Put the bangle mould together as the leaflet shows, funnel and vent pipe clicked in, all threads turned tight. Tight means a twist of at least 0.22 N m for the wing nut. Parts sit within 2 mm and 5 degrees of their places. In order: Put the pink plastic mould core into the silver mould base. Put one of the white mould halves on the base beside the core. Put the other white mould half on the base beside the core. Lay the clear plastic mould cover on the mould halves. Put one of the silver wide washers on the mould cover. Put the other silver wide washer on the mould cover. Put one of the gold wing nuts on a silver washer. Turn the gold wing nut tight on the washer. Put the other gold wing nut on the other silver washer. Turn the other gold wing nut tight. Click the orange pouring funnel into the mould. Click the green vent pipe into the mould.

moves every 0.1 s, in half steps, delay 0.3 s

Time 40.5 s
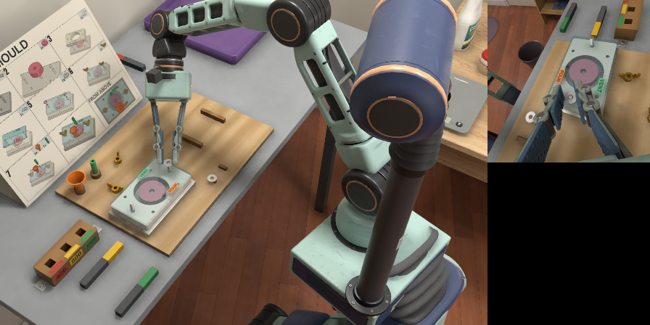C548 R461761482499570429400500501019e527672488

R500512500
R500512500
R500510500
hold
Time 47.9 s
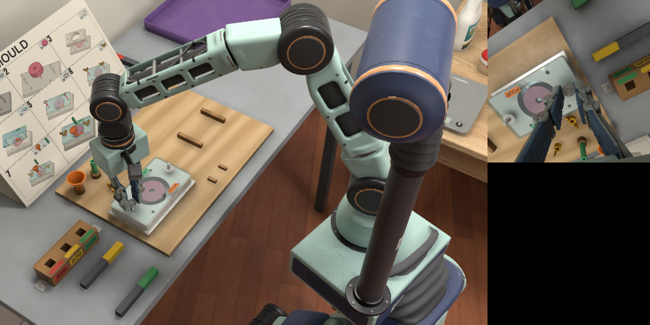C548 R444762453500600500428500431020e527663459

R500512500
R500510500
R500506500
hold
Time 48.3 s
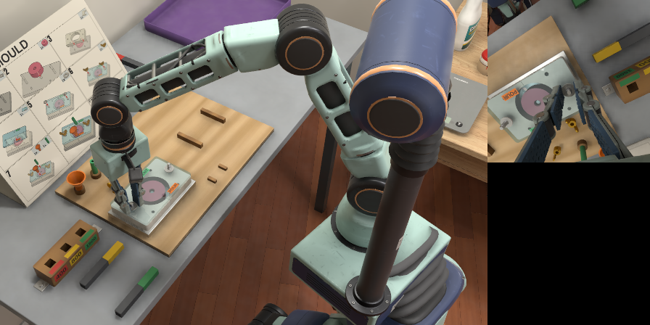C548 R444765453500600500428500431020e526663459

hold
R500500500500500500512
hold
hold
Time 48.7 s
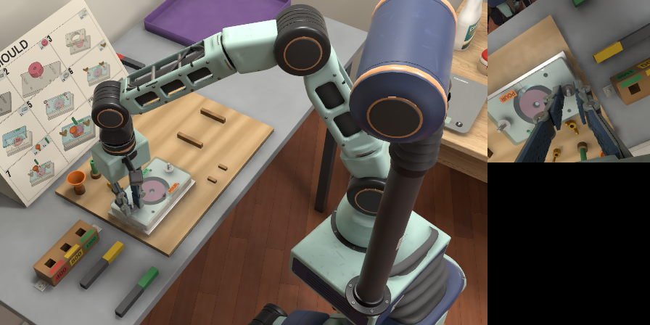C548 R444766453500600500428500431020e526663459

hold
hold
hold
R502478502
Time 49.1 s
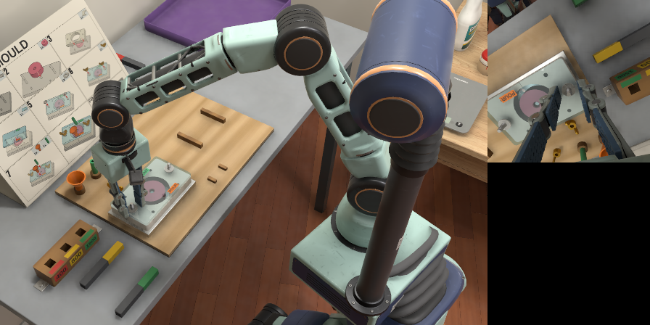C548 R444766453500600500428500431032e526663459

R498456510500496500505
R484462544500482500500
R469486584500464500509
R461510607500444500500
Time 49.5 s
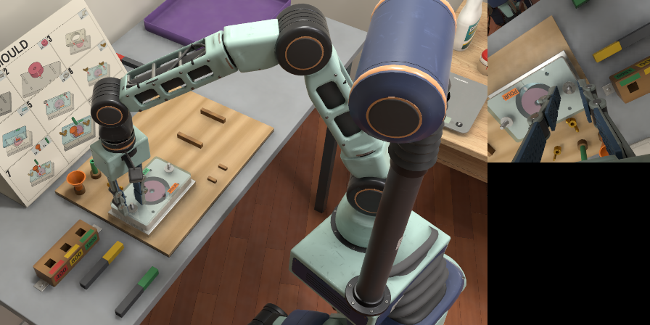C548 R444763453500600500428500430032e526663459

R462520611500430500506
R462526609500426500500
R463526605500430500504
R470524586502448500500
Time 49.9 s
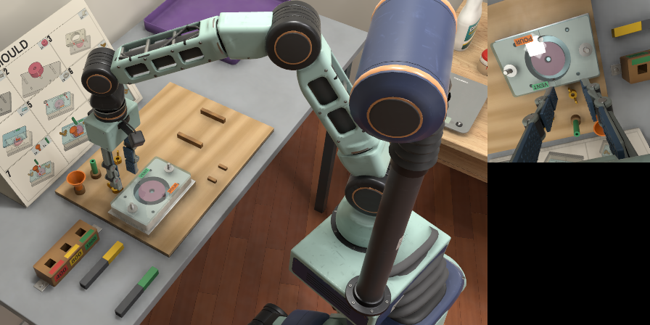C548 R437762474500600500461500408047e521668469

R476518565502466502500
R487510536502482502500
R495504515
R497500504502498500500
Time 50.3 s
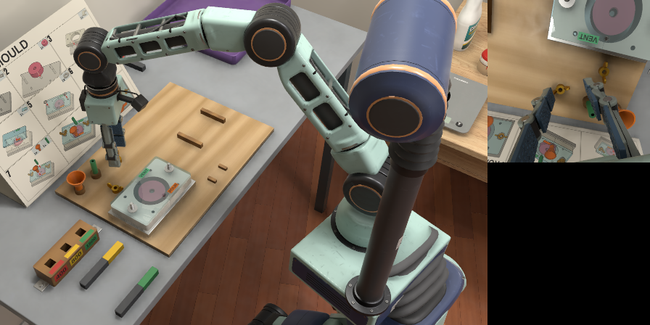C548 R430766492501600500498500400051e515675478

hold
R500500500500500500500
hold
R500502500
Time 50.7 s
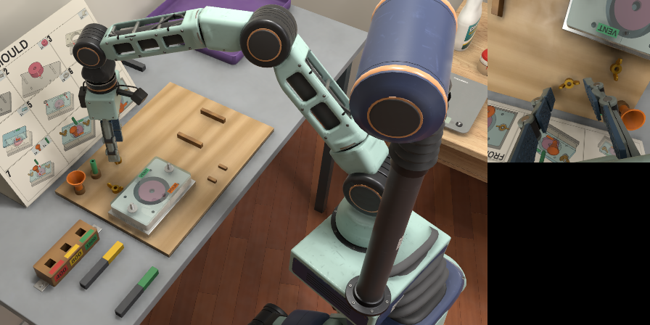C548 R429767495501600500504500400051e514678480

R500516500500496500500
R500530500500492500500
R500534500500494500500
R500528500
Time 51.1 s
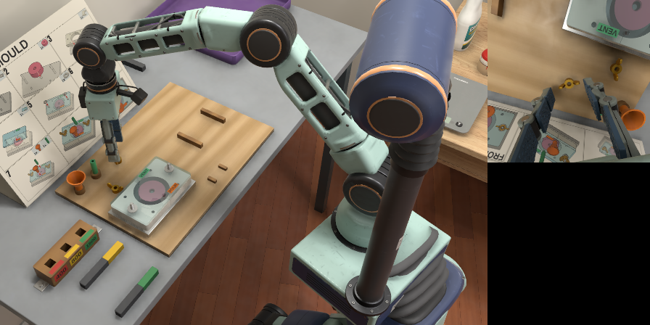C548 R429768495500600500505500400051e513678480

R500516500
hold
hold
R500500498500500500474
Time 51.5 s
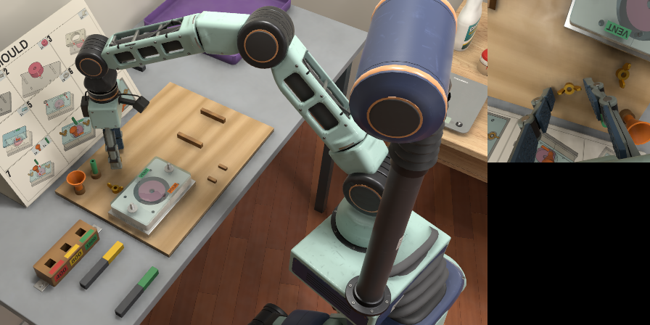C548 R429774495500600500507500400051e512679481

hold
R500500500
hold
hold
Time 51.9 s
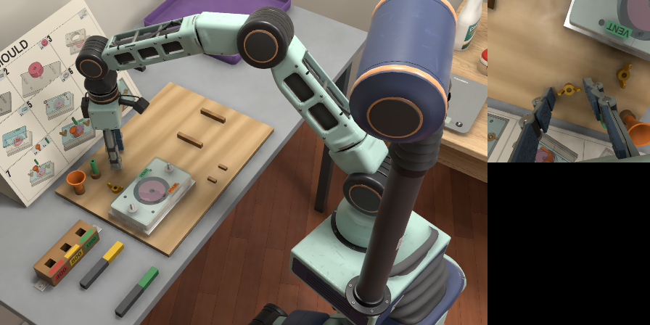C548 R429774495500600500507500400045e512679481

hold
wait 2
R504474499500502500500
R511446496500506500500
R538426482500516502500
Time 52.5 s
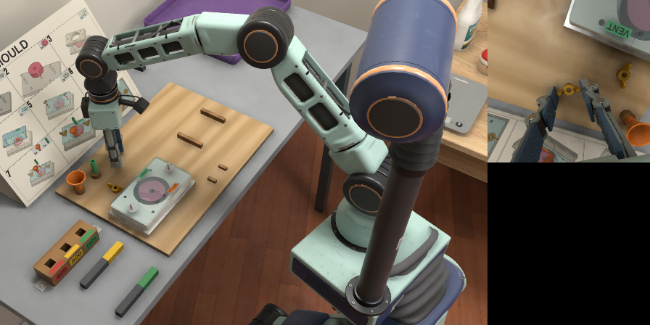C548 R429774495500600500507500400038e512679481

R566426469500526500500
R593444458500532500500
R604472454498534498500
R595494460498528498500
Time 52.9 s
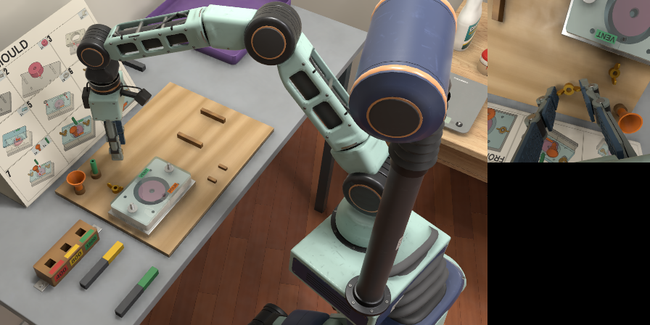C548 R433765494500600500502500400038e518674479

R575504467498520498500
R549506478499510496500
R529504487498506498500
R515502495
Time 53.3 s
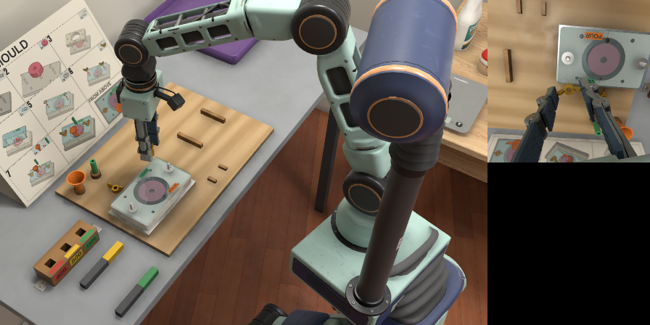C548 R455757484499600501477500403038e539658467

R509502497
hold
hold
hold
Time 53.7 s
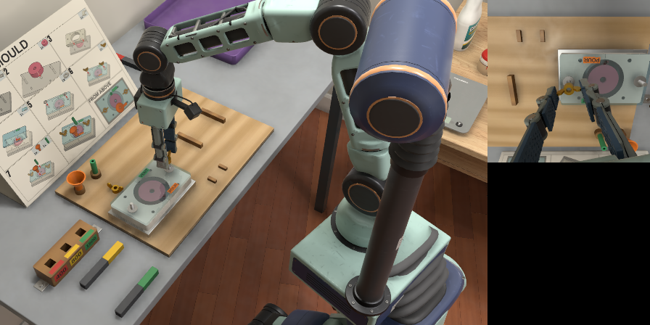C548 R461758481500600500473500404038e542657465

R500502498
R500504498
R500506498
R500510498
R500512500
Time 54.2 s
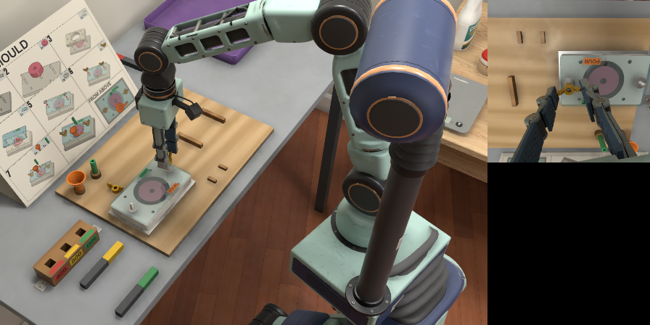C548 R461758481500600500473500404038e542657465

R500510500
R500510500
R500510500
R500508500
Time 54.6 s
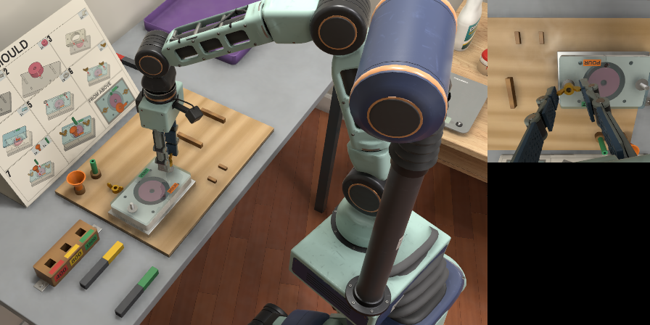C548 R461760481500600500473500404038e542657465

hold
R500502500
hold
hold
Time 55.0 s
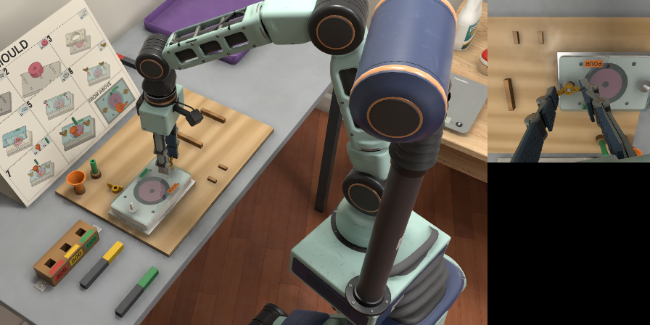C548 R461762481500600500473500404038e541657465

R500502500500546500500
R500502500500594500500
R500502500500612500500
R500502500500610500500
R500502500500610500500
R500502500500604500512
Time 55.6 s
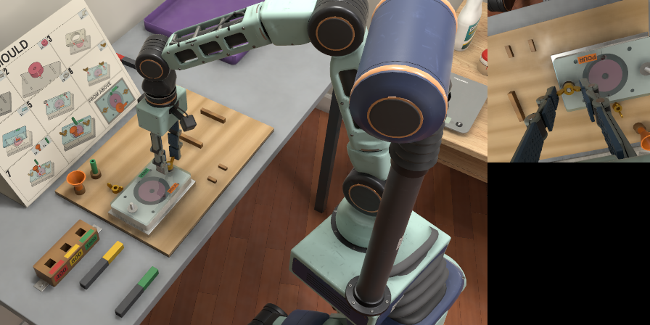C548 R461762481500600500442500419038e541657464

R500502500500564500500
R500502500500524500500
hold
R500500502
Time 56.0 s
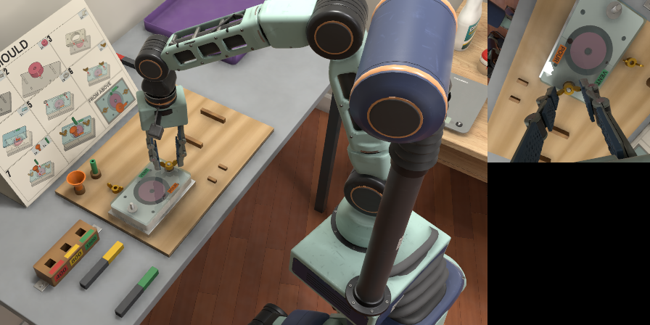C548 R461762481500600500401500486039e540657462

R499498516
R499496530500498500488
R498496532
R500500524500500500460
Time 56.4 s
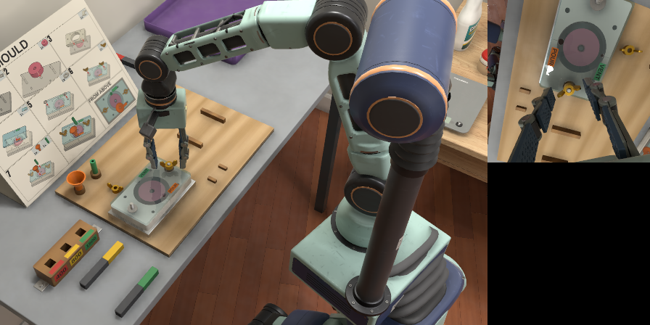C548 R461762481500600500400500497050e540657462

R500500512500500500460
hold
hold
hold
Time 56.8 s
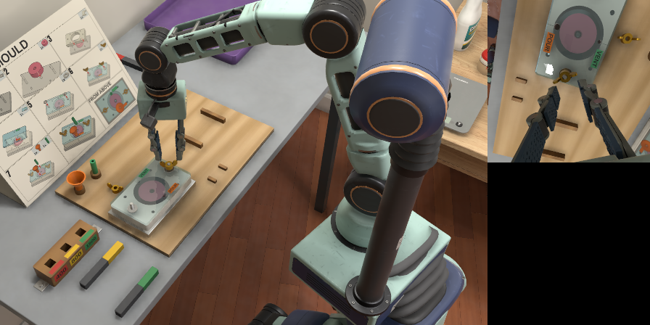C548 R461762487500600500400500496020e539658464

hold
R502500498
R520500491500494500500
R534500482500486500500
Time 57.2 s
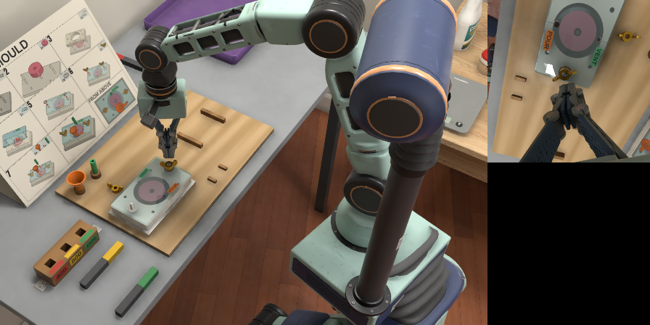C548 R461762487500600500400500496000e539658464

R532500467500484500500
R518500456500484500500
R499502449500484498500
R478502455500484498500
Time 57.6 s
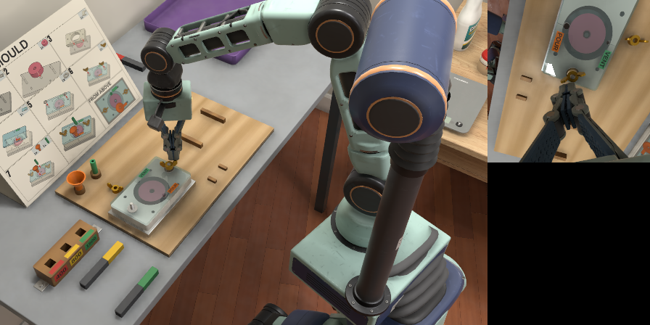C548 R465762485500600500400500491000e543657462

R460502475498484500500
R451502489498482500500
R452500510498482500500
R464500532500484500500
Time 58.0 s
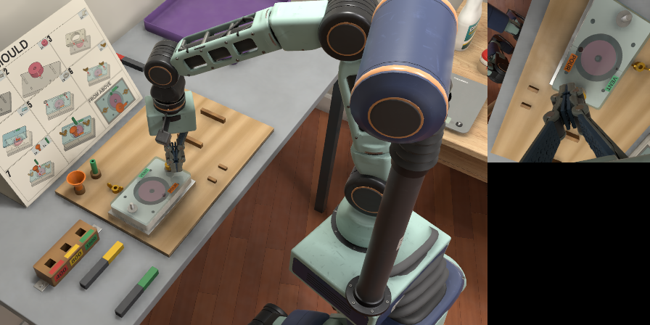C548 R464762476500600501402501478000e542656460

R483500548500486502500
R501500551500484502500
R523502543500484500500
R539500529502484500500
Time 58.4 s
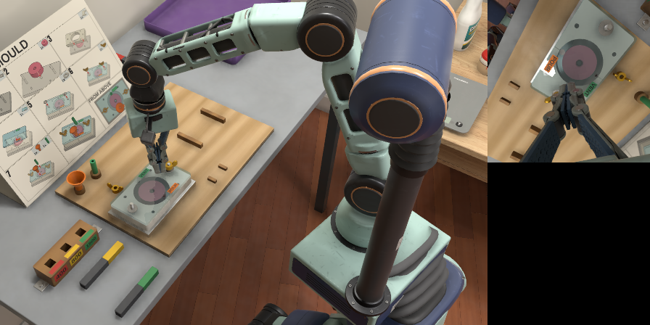C548 R455762479501600500406501466000e535659464

R549500511502484500500
R552500493500484500500
R536500468500484498500
R523502453500484498500
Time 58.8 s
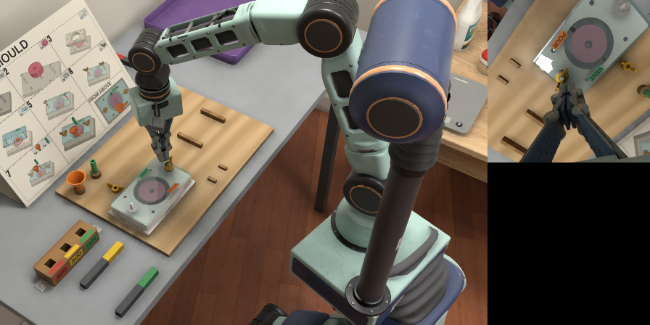C548 R459762486500600500410500456000e538658465

R499500449500484498500
R478500455500482500500
R461502471500484500500
R451502487498484500500
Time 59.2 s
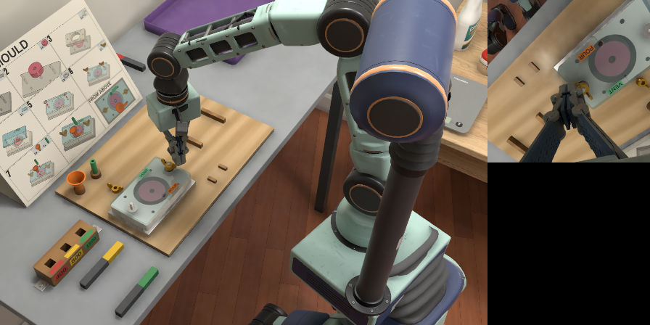C548 R467762481500600500416500446000e545656461

R453500514498484500500
R462500532500484500500
R478500545500484502500
R501500549500484502500
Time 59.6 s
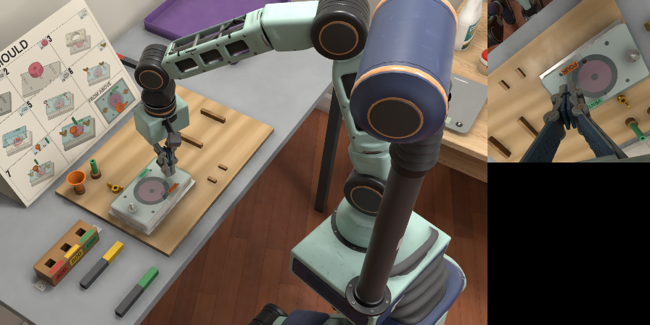C548 R459762475501600500425500434000e538658463

R523500543502484500500
R539500533502484500500
R549502513500484500500
R549500488500484500500
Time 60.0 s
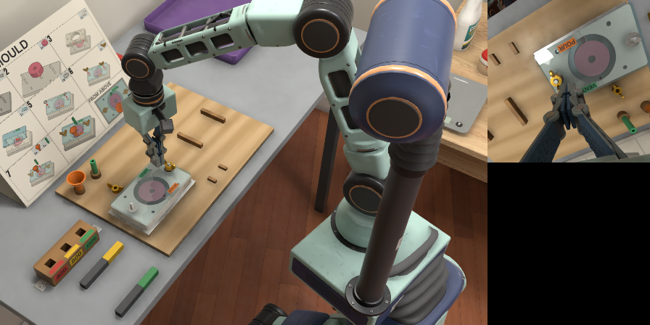C548 R455762482500600499432500427000e536660466

R538500468500484498500
R524500456500484498500
R499500451500482498500
R480500454500482498500
